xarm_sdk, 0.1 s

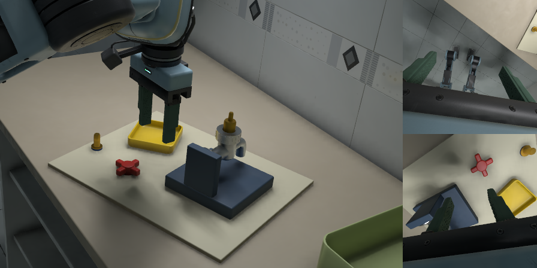R 508 -386 109, 0 0 -100, 27 96 0, 60. L 427 7 290, 0 0 -100, 0 -100 0, 110. Base. Camera -211 -945 603, 73 48 -48, 59 -80 10
right.set_servo_cartesian([507.5, -386.5, 108.6, -180.0, 0.2, 164.4])
right.set_gripper_position(462)
left.set_servo_cartesian([426.8, 6.7, 290.0, 179.9, 0.0, 0.0])
left.set_gripper_position(850)
base.move(0.0, 0.0, 0.0)

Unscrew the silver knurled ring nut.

right.set_servo_cartesian([531.0, -425.2, 141.6, -180.0, 0.2, 154.4])
left.set_servo_cartesian([427.0, 6.7, 289.9, 180.0, 0.0, 0.0])
base.move(-0.1, -0.1, 0.0)
